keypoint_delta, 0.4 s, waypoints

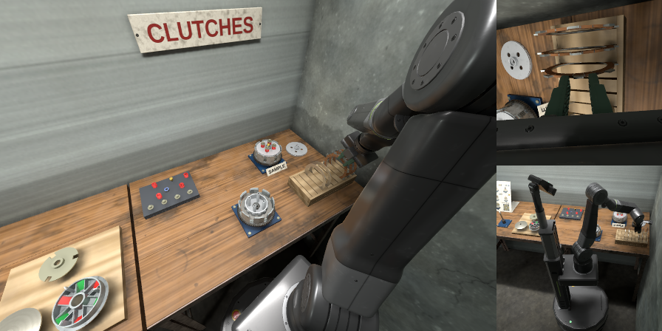R 368 484 514, -2 91 41, 44 38 -81, 23. Base. Head 50 45. Camera 1476, 0 71 71, 100 0 0

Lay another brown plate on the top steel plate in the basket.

R500500500510509481490491518
